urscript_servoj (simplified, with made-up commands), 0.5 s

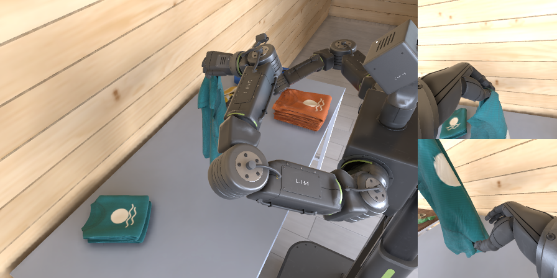R joints 90 59 -99 119 46 -16 102, 522 -60 282, 2 82 -57, 98 9 17, 51, tips 12 8 104, 18 71 106, 3 72 105, -10 72 102, -24 73 92. L joints 121 38 -83 114 55 -80 117, 541 52 541, 57 -49 -66, -81 -47 -34, 0, tips 11 -35 105, 19 -40 105, 3 -41 107, -11 -38 102, -24 -40 92. Torso joints 742. Base. Camera 131 719 981, 40 -61 -68, -86 -51 -5
right: servoj([1.5781, 1.0215, -1.7340, 2.0741, 0.7972, -0.2868, 1.7843])
right: rq_move(93)
right: set_thumb([0.012, 0.008, 0.104])
right: set_index([0.018, 0.071, 0.106])
right: set_middle([0.003, 0.072, 0.105])
right: set_ring([-0.010, 0.072, 0.102])
right: set_little([-0.024, 0.073, 0.092])
left: servoj([2.1044, 0.6625, -1.4404, 1.9902, 0.9652, -1.4033, 2.0487])
left: rq_move(255)
left: set_thumb([0.011, -0.035, 0.105])
left: set_index([0.019, -0.040, 0.105])
left: set_middle([0.003, -0.041, 0.107])
left: set_ring([-0.011, -0.038, 0.102])
left: set_little([-0.024, -0.040, 0.092])
set_torso([0.742])
set_base([0.000, 0.000, 0.0000])

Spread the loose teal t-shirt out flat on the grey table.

right: servoj([1.5308, 1.0534, -1.6950, 2.0910, 0.7594, -0.2783, 1.8201])
right: set_thumb([0.012, 0.007, 0.104])
right: set_index([0.018, 0.072, 0.106])
right: set_ring([-0.010, 0.071, 0.102])
left: servoj([2.1050, 0.6617, -1.4402, 1.9902, 0.9654, -1.4045, 2.0495])
left: rq_move(254)
left: set_thumb([0.017, -0.067, 0.086])
left: set_index([0.015, -0.023, 0.096])
left: set_middle([0.004, -0.029, 0.099])
left: set_little([-0.023, -0.040, 0.092])
